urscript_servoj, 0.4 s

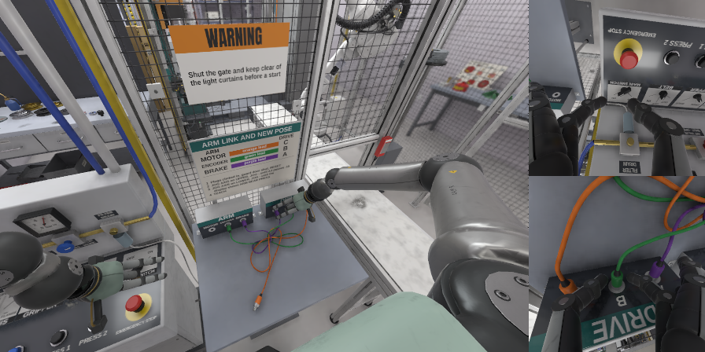R joints 76 60 -113 86 -27 -2 24, 603 -366 921, 40 23 -89, -6 97 23, 27, tips 0 -23 145, 23 88 139, 0 22 146, -23 93 137. L joints 103 58 -116 134 -69 -24 73, 451 251 1081, 34 0 -94, 0 100 0, 30, tips 0 25 145, 23 -101 131, 0 -23 147, -23 -99 132. Torso joints 907. Base. Head -22 42. Camera 133 -32 1640, 69 -28 -67, -38 -93 0
servoj([1.3310, 1.0448, -1.9735, 1.4942, -0.4693, -0.0377, 0.4131]) # right
rq_move(200) # right
set_thumb([0.000, -0.023, 0.145]) # right
set_index([0.023, 0.088, 0.139]) # right
set_middle([0.000, 0.022, 0.146]) # right
set_ring([-0.023, 0.093, 0.137]) # right
servoj([1.7933, 1.0086, -2.0161, 2.3458, -1.2061, -0.4250, 1.2750]) # left
rq_move(195) # left
set_thumb([0.000, 0.025, 0.145]) # left
set_index([0.023, -0.101, 0.131]) # left
set_middle([0.000, -0.023, 0.147]) # left
set_ring([-0.023, -0.099, 0.132]) # left
set_torso([0.907])
set_base([0.000, 0.000, 0.0000])
set_head([-0.3866, 0.7333])

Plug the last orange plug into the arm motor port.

servoj([1.3424, 1.0581, -1.9695, 1.5143, -0.4827, -0.0432, 0.4148]) # right
rq_move(197) # right
set_thumb([0.000, -0.025, 0.145]) # right
set_index([0.023, 0.102, 0.130]) # right
set_ring([-0.023, 0.102, 0.130]) # right
set_index([0.023, -0.103, 0.129]) # left
set_middle([0.000, -0.022, 0.146]) # left
set_ring([-0.023, -0.103, 0.128]) # left
set_base([0.000, 0.000, 0.0001])
set_head([-0.3847, 0.7333])
